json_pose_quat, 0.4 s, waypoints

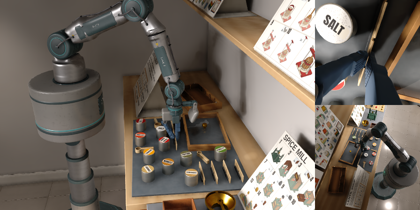R 509 -216 32, 0 0 -100, 100 -4 0, 2. Base. Camera 322 -1534 847, 7 90 -43, 99 -10 -4
{"arm": {"position": [0.509, -0.216, 0.032], "rotation": [0.002, -0.723, -0.691, -0.001], "gripper": 0.002}, "base": [0.000, 0.000, 0.000]}

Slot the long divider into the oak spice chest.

{"arm": {"position": [0.510, -0.213, 0.053], "rotation": [0.003, -0.724, -0.690, -0.001], "gripper": 0.000}}
